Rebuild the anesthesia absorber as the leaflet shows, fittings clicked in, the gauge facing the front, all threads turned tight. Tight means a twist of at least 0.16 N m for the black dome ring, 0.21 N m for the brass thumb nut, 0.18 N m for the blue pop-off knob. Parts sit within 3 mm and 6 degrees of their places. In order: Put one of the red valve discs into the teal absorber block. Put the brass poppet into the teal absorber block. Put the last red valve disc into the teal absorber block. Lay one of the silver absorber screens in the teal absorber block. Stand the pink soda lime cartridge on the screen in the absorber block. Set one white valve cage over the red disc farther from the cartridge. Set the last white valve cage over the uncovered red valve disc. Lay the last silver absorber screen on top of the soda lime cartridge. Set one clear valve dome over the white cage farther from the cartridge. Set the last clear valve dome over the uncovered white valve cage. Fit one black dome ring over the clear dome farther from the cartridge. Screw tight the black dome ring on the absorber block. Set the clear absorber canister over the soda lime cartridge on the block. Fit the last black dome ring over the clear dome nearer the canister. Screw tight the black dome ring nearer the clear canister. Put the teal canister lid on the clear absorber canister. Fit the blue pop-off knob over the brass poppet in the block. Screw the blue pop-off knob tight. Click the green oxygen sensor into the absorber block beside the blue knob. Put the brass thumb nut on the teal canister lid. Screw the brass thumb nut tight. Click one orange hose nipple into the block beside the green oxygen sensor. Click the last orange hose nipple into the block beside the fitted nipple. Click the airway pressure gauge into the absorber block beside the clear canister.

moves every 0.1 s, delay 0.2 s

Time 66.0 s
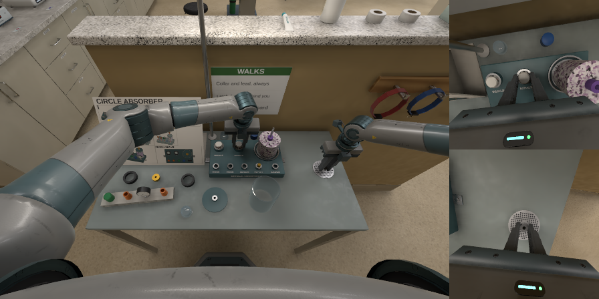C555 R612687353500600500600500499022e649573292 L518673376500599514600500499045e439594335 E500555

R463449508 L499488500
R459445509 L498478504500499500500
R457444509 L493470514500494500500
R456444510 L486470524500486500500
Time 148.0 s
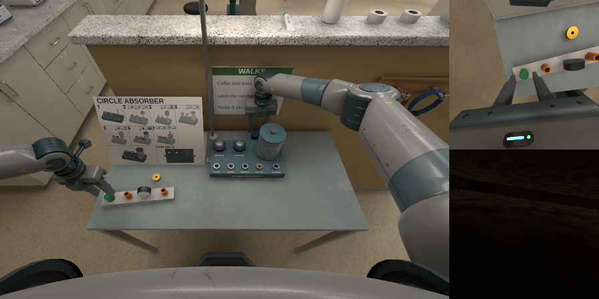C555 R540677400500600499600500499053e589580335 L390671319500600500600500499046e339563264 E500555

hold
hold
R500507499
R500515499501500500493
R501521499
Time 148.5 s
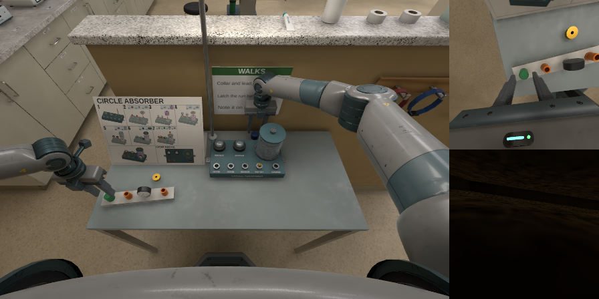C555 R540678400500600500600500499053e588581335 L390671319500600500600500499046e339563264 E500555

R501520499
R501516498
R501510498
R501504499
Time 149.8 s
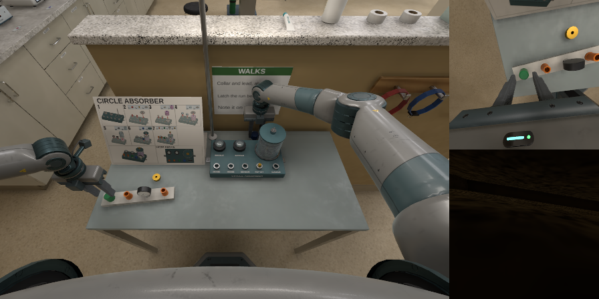C555 R540686400500600500600500500035e585586335 L390671319500600500600500499046e339563264 E500555

R478450470500482501500
R472448465499483500500e512468504
R469452460499480500500
R469458454499476500500
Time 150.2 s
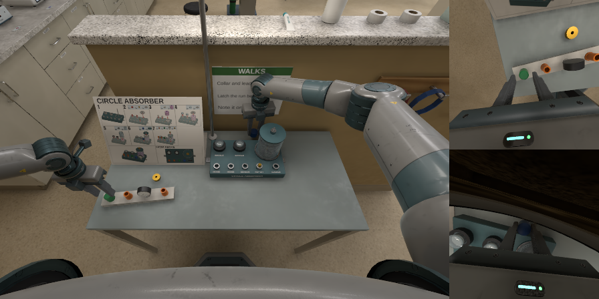C555 R536674394500600501599500515035e592578335 L390671319500600500600500499046e339563264 E500555

R474469446499468500500
R481478439499463500500
R497490435499465500500
R514499435499473500500
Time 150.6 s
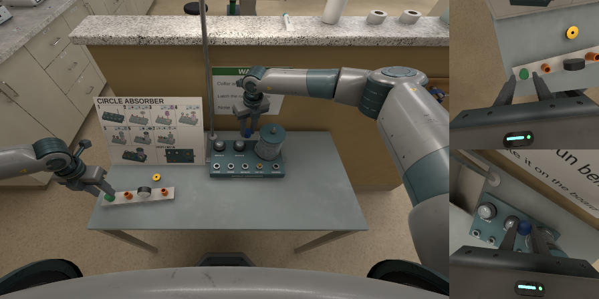C555 R526660381500600501592500540035e596570336 L390672319500600500600500499046e339563264 E500555

R531509441499484500500
R541516448
R540523461499495500500
R532526473499494500500
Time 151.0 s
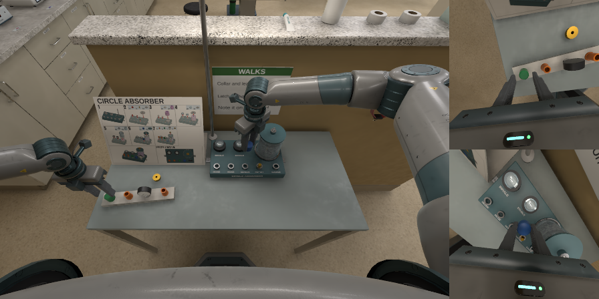C555 R528658361500600501574499567035e605568333 L390672319500600500600500499046e339563265 E500555

R519520485
hold
R504504497
R502501498500499500500
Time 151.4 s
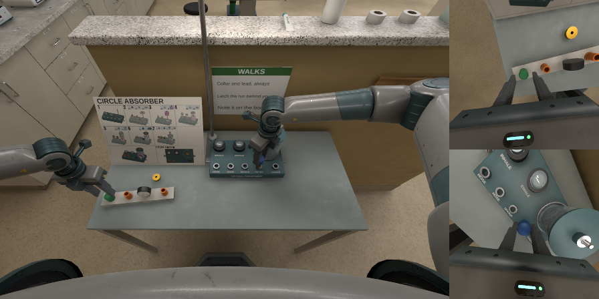C555 R538666351500600500570500572035e615572327 L390672319500600500600500499046e339563265 E500555

hold
R501499499
hold
R500501499
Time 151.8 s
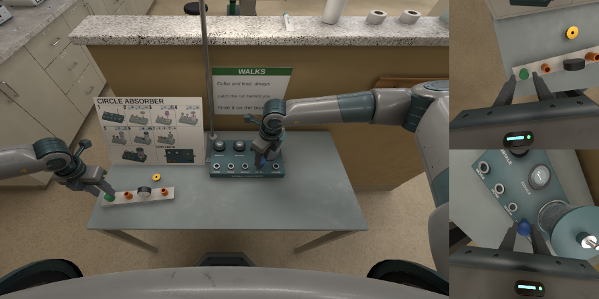C555 R539667350500600500569500573035e616572326 L390672319500600500600500499046e339563265 E500555

R500505500
R501510499
R501512499
R501513499
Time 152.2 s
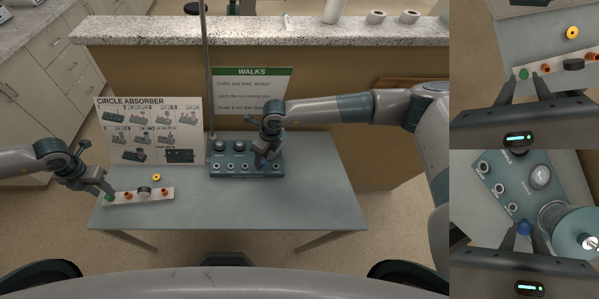C555 R539668351500600500569500573035e616573326 L390672319500600500600500499046e339563265 E500555

R501513499
R501511499500513500500
R501507499500535500500
R501503499500555500500e501512496
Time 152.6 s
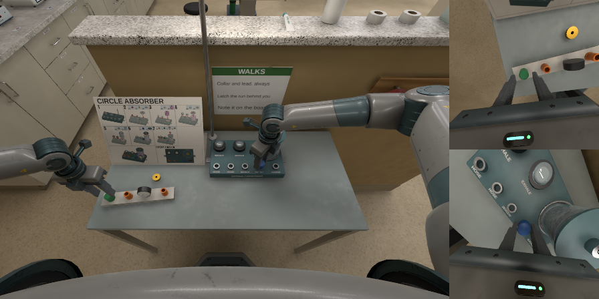C555 R539673350500600500569500572035e615575326 L390672319500600500600500499046e339563265 E500555

R501500499501568500500
R501500499501573500500
R501500499500574500500
R501500499500575500500
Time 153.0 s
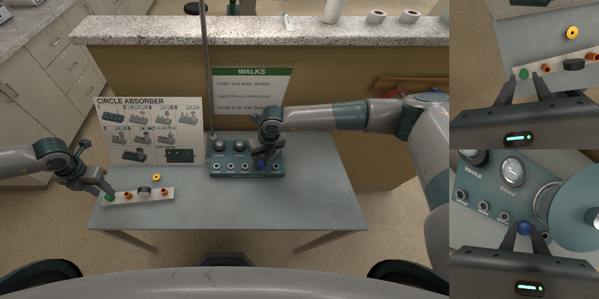C555 R539674351500600500598500522035e615579325 L390672319500600500600500499046e339563265 E500555

R501500499500575500500
R501500499500575500500
R500500499500575500500
R500500499500575500500
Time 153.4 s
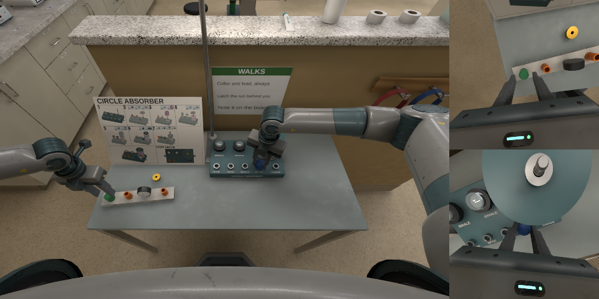C555 R539674351500600500582500443035e616585322 L390672319500600500600500499046e339563265 E500555

R500500499500575500500
R500500499500575500500e498517493
R500500499500575500500
R500500499500575500500
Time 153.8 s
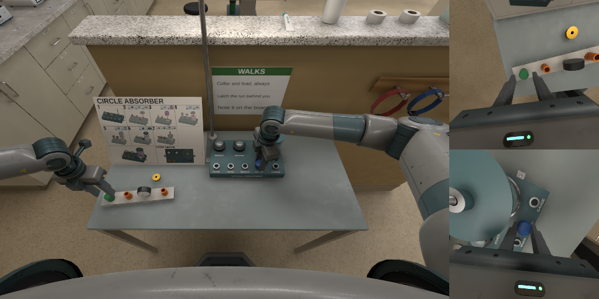C555 R539674351500600500513500401035e617591319 L390672319500600500600500499046e339563265 E500555

R500500499500575500500
R500500500500575500500
R500500500500575500500
R500500500500575500500
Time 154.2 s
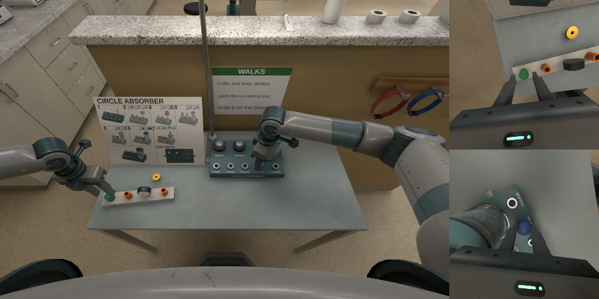C555 R539674350500600500435500424035e616597316 L390672319500600500600500499046e339563265 E500555

R500500500500575500500
R501500500500575500500
R501500500500575500500
R501500500500575500500
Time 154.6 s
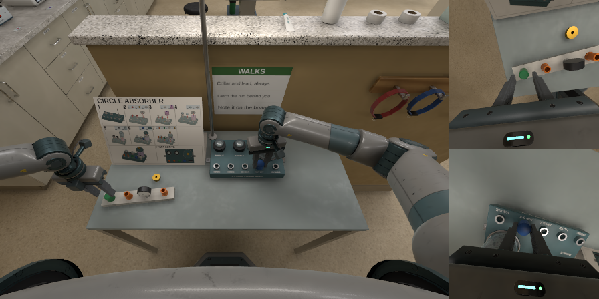C555 R539674350500600500400500497035e615604313 L390672319500600500600500499046e339563265 E500555

R501500500500575500500
R501500500500575500500
R501500500500575500500e489523487
R501499500500563500500
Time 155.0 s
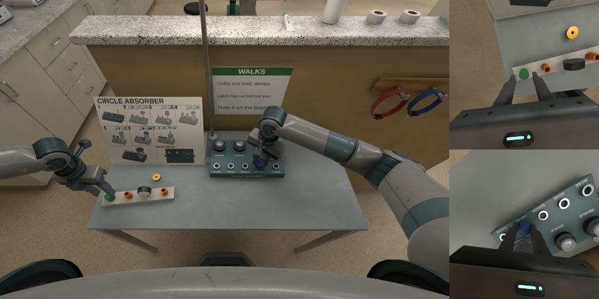C555 R539674350500600500431500572035e613612308 L390672319500600500600500499046e339563265 E500555

R501499500500541500500
hold
hold
hold
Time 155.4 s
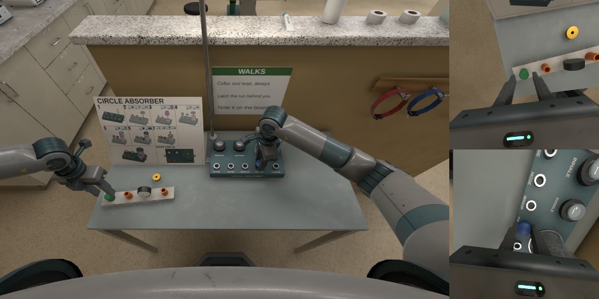C555 R539674351500600500487500599035e609618305 L390672319500600500600500499046e339563265 E500555

hold
R502499499500499500511
R502498499500495500500
R501498499500475500500
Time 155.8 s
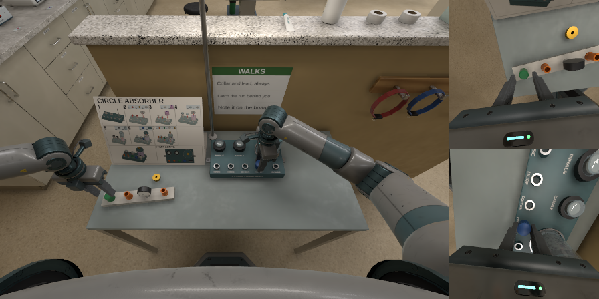C555 R539674351500600500491500600035e609619304 L390672319500600500600500499046e339563265 E500555

R500498499500453500500
R500499499500435500500
R501499499500428501500
R501499499500425501500
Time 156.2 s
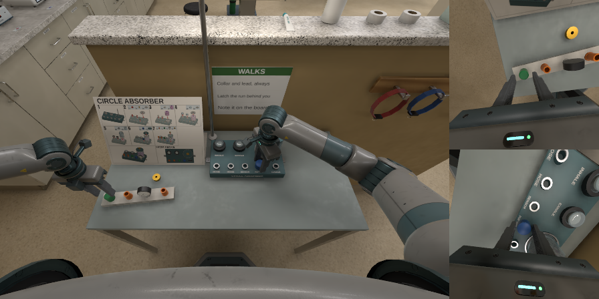C555 R539674351501600500461501592046e610617306 L390672319500600500600500499046e339563265 E500555

R502499499500425501500
R501499499500424500500
R501499499500424500500
R501499499500424500500
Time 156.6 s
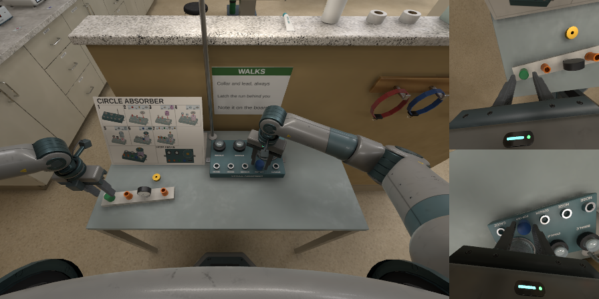C555 R539674351500600500406500534046e614609310 L390672319500600500600500499046e339563265 E500555

R501499499500424500500
R501499499500424501500
R501499499500424501500
R501499499500424500500
